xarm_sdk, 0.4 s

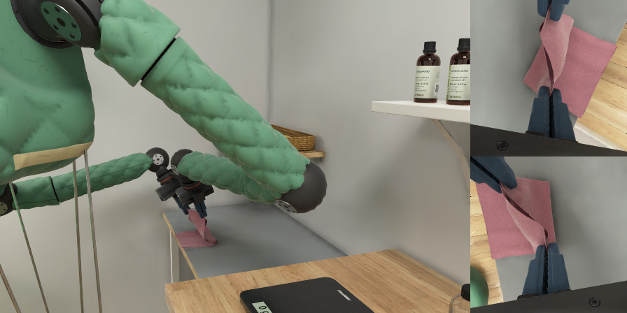R 647 8 912, 43 4 -90, 81 -47 36, 2. L 671 103 897, 26 -43 -87, -84 34 -42, 2. Base. Camera -360 -895 1360, 78 60 -18, 61 -80 0
right.set_servo_cartesian([646.8, 8.4, 911.9, 158.5, -13.8, 64.9])
right.set_gripper_position(16)
left.set_servo_cartesian([670.6, 103.3, 897.1, -154.1, -15.8, -119.6])
left.set_gripper_position(17)
base.move(0.0, 0.0, 0.0)

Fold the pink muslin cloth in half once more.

right.set_servo_cartesian([670.8, -13.0, 918.8, 162.8, -15.1, 65.3])
right.set_gripper_position(0)
left.set_servo_cartesian([696.9, 85.5, 919.6, -159.0, -14.2, -121.5])
left.set_gripper_position(19)
base.move(-0.1, -0.1, 0.0)
